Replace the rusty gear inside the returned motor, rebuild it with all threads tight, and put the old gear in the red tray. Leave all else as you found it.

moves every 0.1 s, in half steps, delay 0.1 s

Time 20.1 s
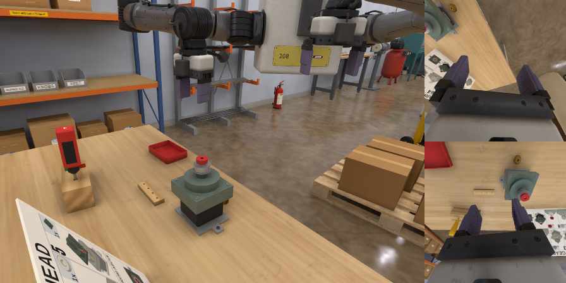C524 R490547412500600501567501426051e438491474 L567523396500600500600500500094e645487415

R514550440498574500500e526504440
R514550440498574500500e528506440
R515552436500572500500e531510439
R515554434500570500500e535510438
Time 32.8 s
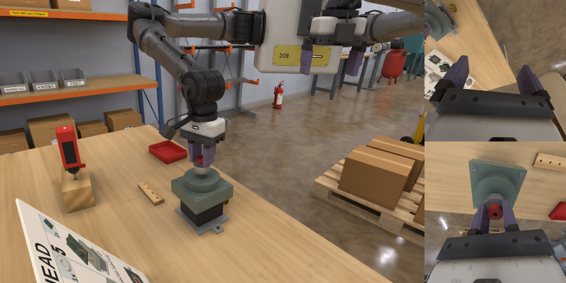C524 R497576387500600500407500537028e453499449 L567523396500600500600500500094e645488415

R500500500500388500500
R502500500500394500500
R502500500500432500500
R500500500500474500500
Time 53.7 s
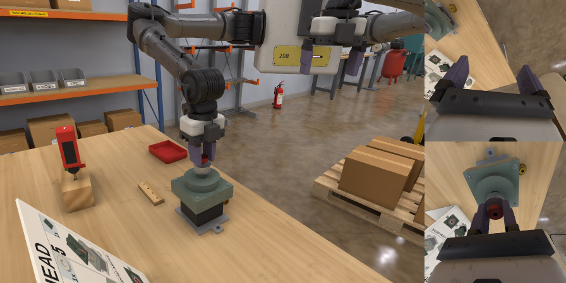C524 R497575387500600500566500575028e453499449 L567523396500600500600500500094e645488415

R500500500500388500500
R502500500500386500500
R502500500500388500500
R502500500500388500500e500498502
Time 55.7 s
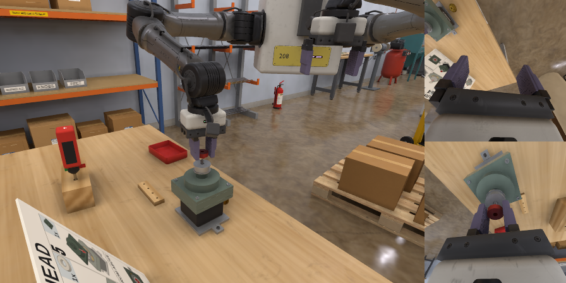C524 R497571388500600500408500462028e452497450 L567523396500600500600500500094e645488415

R516506552500536500500e483500523
R523530570500550500500e483512523
R525548577500560498500e483518523
R524550574500568498500
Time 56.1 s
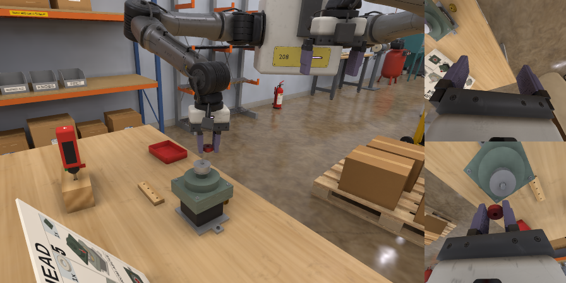C524 R501575401500600499400500494028e448498455 L567523396500600500600500500094e645487415

R521554568500574498500
R522558564500574500500
R521562559500574500500
R519566555500574500500
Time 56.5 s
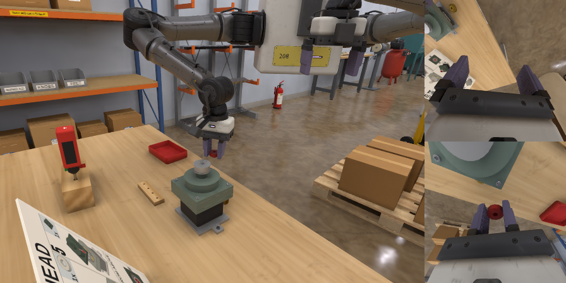C524 R505587415500600500410500544028e446504458 L567523396500600500600500500094e645487415

R516572550500574498500
R514578544500572498500e507538495
R511586535500568500500e512544490
R509586524500562500500
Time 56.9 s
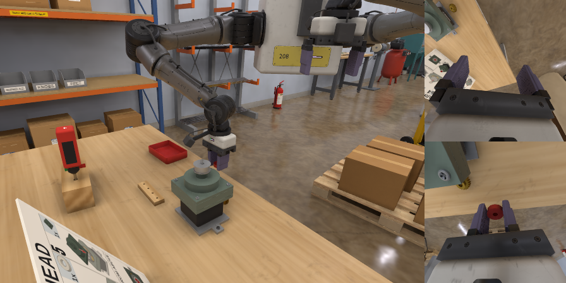C524 R508603424500600500444500583028e448513457 L567523396500600500600500500094e645487415

R505576515500546500500
R500558508500530500500
R500536502500514500500
R500520500
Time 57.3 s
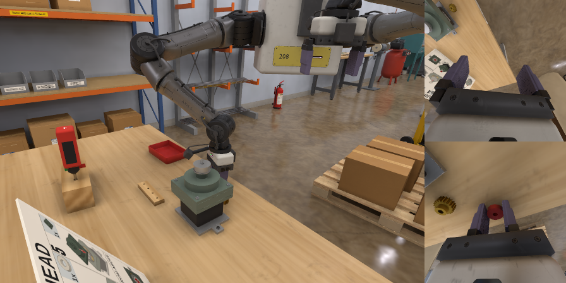C524 R509616426500600500465500594028e450521456 L567523396500600500600500500094e645487415

R500508498
hold
hold
R498502500500502500510
hold
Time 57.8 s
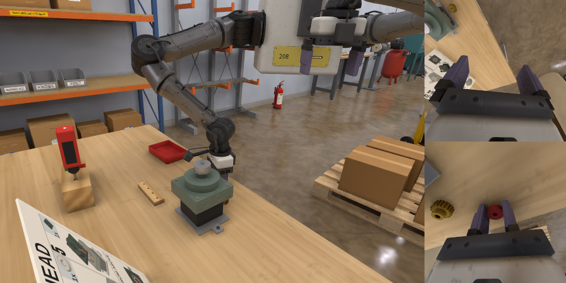C524 R509617426500600500465500594028e451522456 L567523396500600500600500500094e645487415

hold
hold
hold
hold
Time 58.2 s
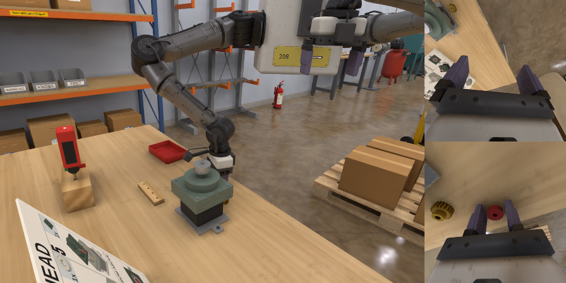C524 R509617426500600500466500594038e451522456 L567523396500600500600500500094e645487415

R500492500500500500518
R500478500
R500454498498510500500
R500428498500528500500
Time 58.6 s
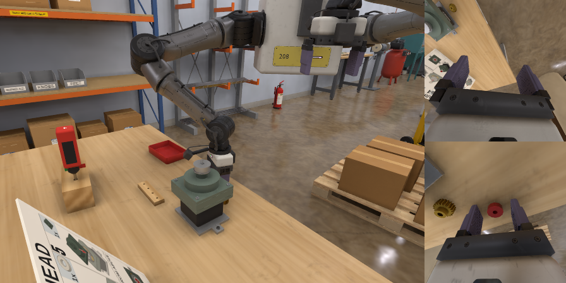C524 R509613426500600500468500595056e449520457 L567523396500600500600500500094e645487415

R499414496500546500500
R498408491500560500500e480460520
R497410487500568500500e482462519
R494414480500572500500e487468516
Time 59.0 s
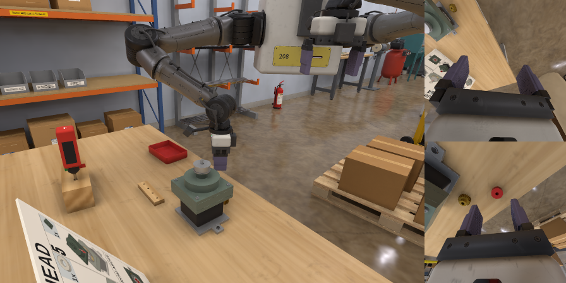C524 R508594424500600500508500600056e445512461 L567523396500600500600500500094e645487415

R489424471502574500500e492474509
R486434460502576500500e495478503
R482448445500576500500e501482494
R481460435500574500500e507486485
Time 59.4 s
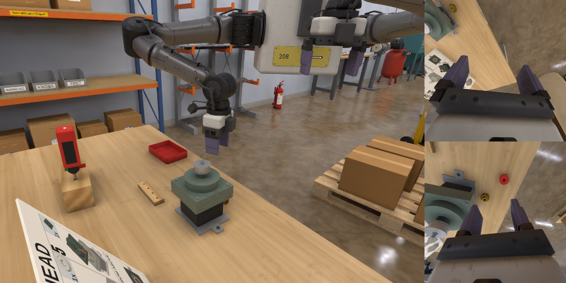C524 R506580416500600500558500582056e444507462 L567523396500600500600500500094e645487415

R478470428500574500500e510490480
R476472426500574500500e513490476
R475472423500572500500
R474472419500570500500
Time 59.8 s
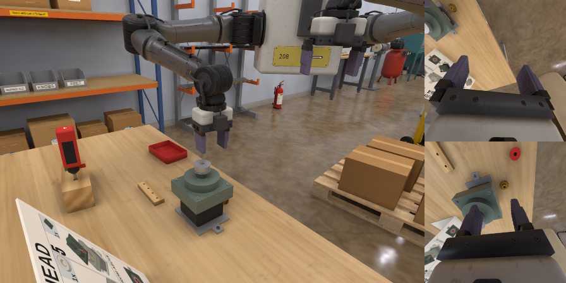C524 R501574401500600500591500541056e446505458 L567523396500600500600500500094e645487415

R474484425498560500500
R480504439498546502500
R486528458500532502500
R494546478500520500500
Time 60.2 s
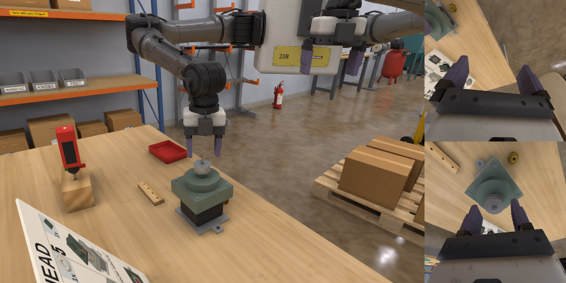C524 R497574388500600500600500506056e451506452 L567523396500600500600500500094e645487415

R499546494500510500500
R500534502
R500520502498500500460
R498508500498500500460
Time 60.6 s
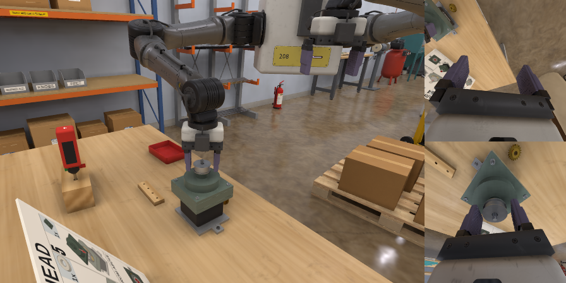C524 R497581387500600500600500502056e452510451 L567523396500600500600500500094e645487415

R500502500500500500460
hold
R500500500500498500460
R500500500500498500490
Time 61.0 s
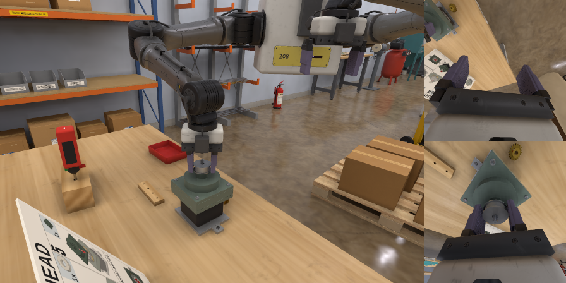C524 R497582387500600500600500502043e452510451 L567523396500600500600500500094e645487415

R500500500500500500490
R500500500500500500490
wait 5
R500486500
R500470500
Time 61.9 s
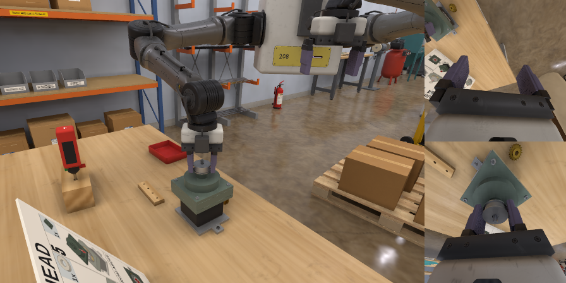C524 R497581387500600500600500502043e452510451 L567523396500600500600500500094e645487415

R502446500e496470501
R506432501e496464501
R520442502e501474496
R536466505e509490487
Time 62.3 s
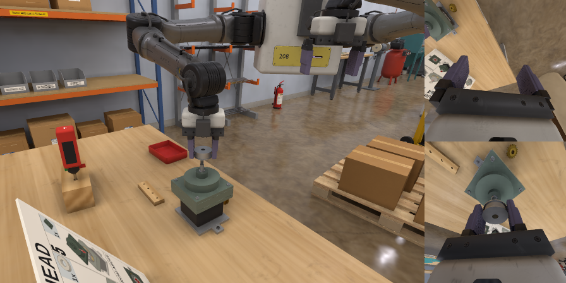C524 R498569388500600500600500502043e451504451 L567523396500600500600500500094e645487415

R561506510
R577534512
R585560513
R583572513
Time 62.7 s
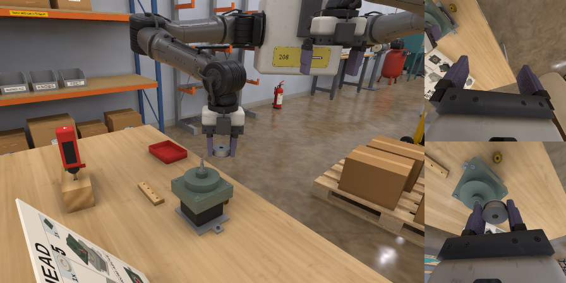C524 R513574390500600500600500502043e456507445 L567523396500600500600500500094e645488415

R579582514
R573586513
R564592509e550546467
R554598507e551550471
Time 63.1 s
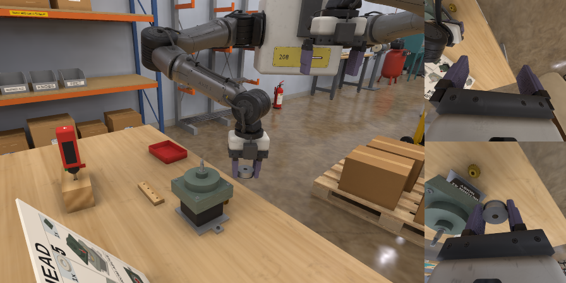C524 R528592393500600500600500502043e466517437 L567523396500600500600500500094e645487415

R542600506e545554480
R529600506e539556488
R515582505
R506560501
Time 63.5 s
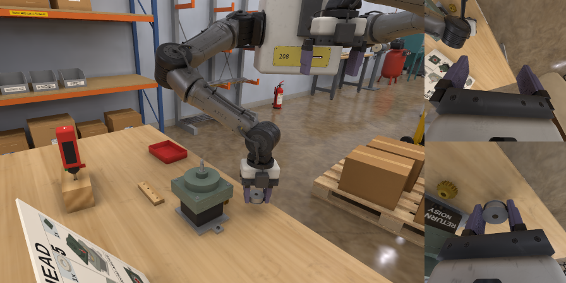C524 R535612394500600500600500502043e475528434 L567523396500600500600500500094e645487415

R500536500
R500520500
R500508500
hold
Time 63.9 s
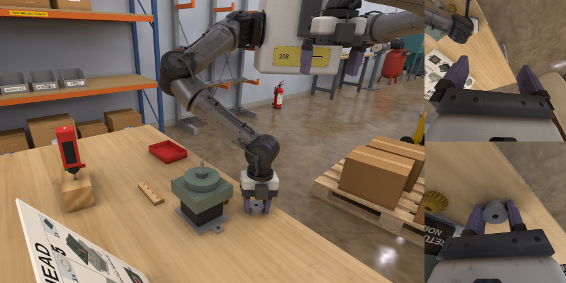C524 R535618394500600500600500502043e476531434 L567523396500600500600500500094e645487415

hold
R500500500500500500511
hold
hold
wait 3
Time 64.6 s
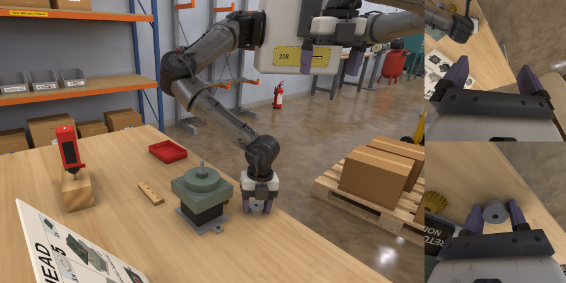C524 R535618394500600500600500502054e476531434 L567523396500600500600500500094e645487415

R500492500500500500510
R500478500
R498454500
R496426499500498500500
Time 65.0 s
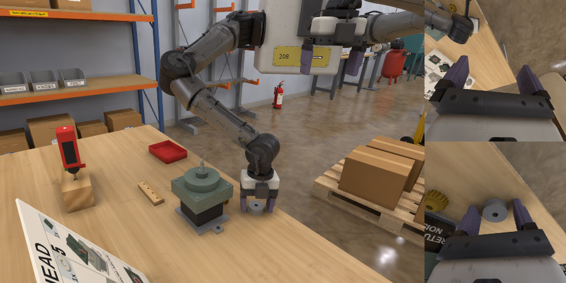C524 R535615394500600500600500502064e475529435 L567523396500600500600500500094e645487415

R490404498500496500500e471444502
R486394499500494500500e466436505
R473394501500492500500e463440513
R463398503500490500500e454442523
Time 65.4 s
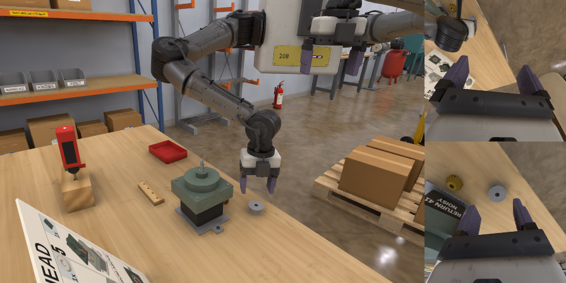C524 R533595394500600499600500505064e468517436 L567523396500600500600500500094e645487415

R446404503502490500500
R432414505502490500500
R417428506502490500500
R405444507500488500500
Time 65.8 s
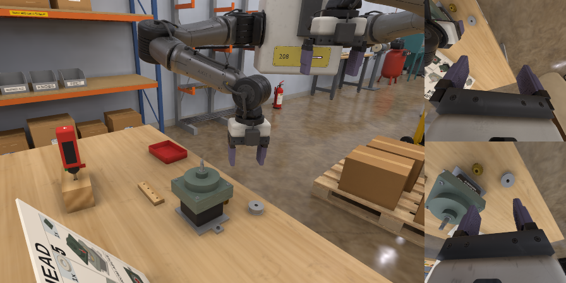C524 R521576394500600500599500513064e457507445 L567523396500600500600500500094e645487415

R397458506500488500500
R391472506500488500500e450476565
R389480506500488500500
R388484508502486500500
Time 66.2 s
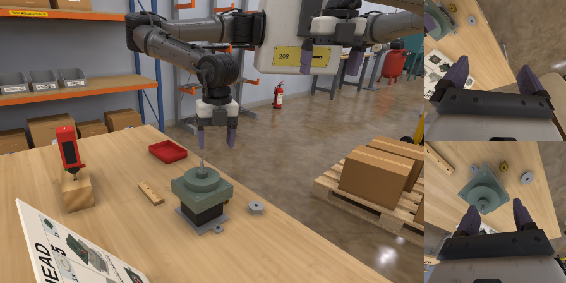C524 R499568396500600499598500522064e446502458 L567522396500600500600500500094e645487415

R388486508502486502500
R389486506500488502500
R389484506500488500500
R388484508500488500500
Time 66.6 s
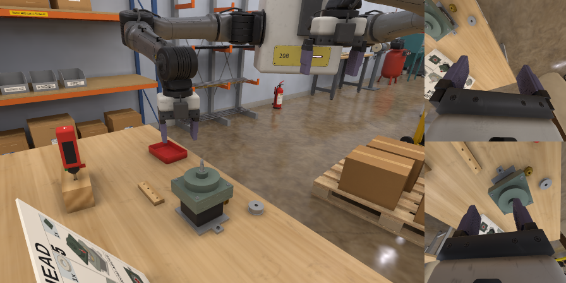C524 R476564397500600500595500531064e440502470 L567523396500600500600500500094e645487415

R390484508500486502500
R391486506500488502500
R389484506500488500500
R386484508500488500500
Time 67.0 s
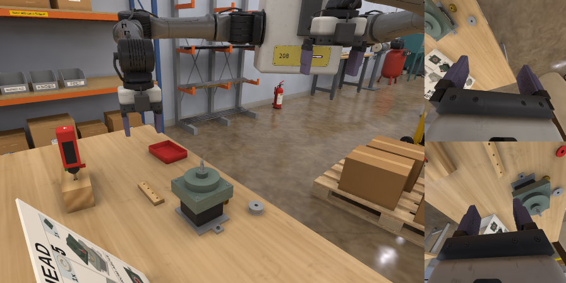C524 R453561398500600500592500539064e436501478 L567523396500600500600500500094e645487415

R388484508500488500500e495490515 Le500502500
R389484506500490502500
R389486504500492502500
R389490506500492502500
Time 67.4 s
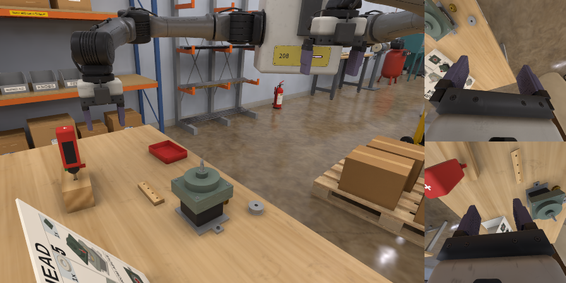C524 R429558399500600500588500547064e436500480 L567523396500600500600500500094e645487415

R396494508500492500500
R409498506500494502500
R434508503500496502500
R463516501
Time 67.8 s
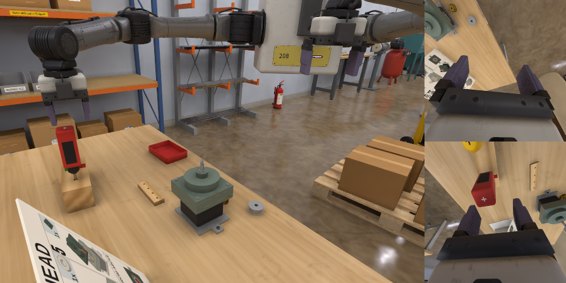C524 R409557401500600500586500551064e437501477 L567523396500600500600500500094e645487415

R486516499
hold
hold
hold
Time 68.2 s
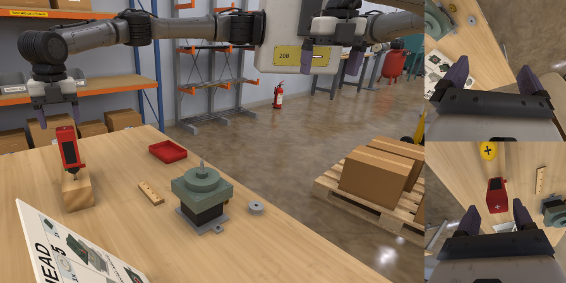C524 R406559401500600500586500551064e437502475 L567523396500600500600500500094e645487415

hold
hold
R502496500
R506494501
R506506501500502500500
